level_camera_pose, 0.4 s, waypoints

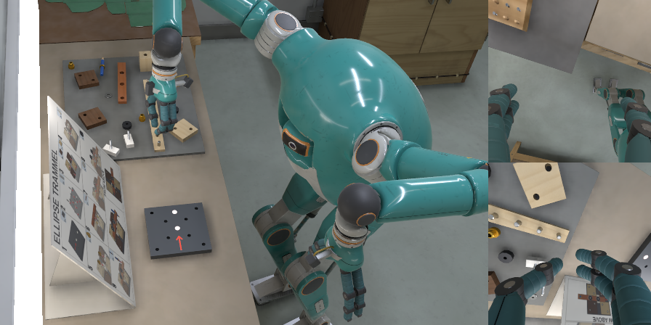R -105 1237 1264, -7 98 -20, 58 -12 -80, 16, tips 0 -17 145, 12 16 146, -12 16 146. L 274 1101 729, 0 100 0, -46 0 89, 126, tips 0 75 145, 12 -74 147, -12 -74 147. Base. Camera 1339, 7 73 68, 100 -9 0
R474809566493598480558488420016t500500500i500500500m500500500 L568775432500600500454500589126t500500500i500500500m500500500 B500500500

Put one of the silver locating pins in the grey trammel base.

R472818568492597478559487421016
